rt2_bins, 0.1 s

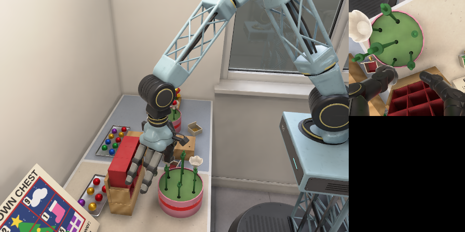R 616 198 178, -1 -2 -100, 42 91 -2, 50, tips 0 -37 174, 30 124 157, 0 36 178, -30 124 157. Base. Camera 473 820 786, 13 -83 -54, -99 -16 0

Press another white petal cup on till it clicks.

0 128 128 128 128 128 128 165 128 127 129 128 128 128 128 128 128 128 128 128 128 128 128
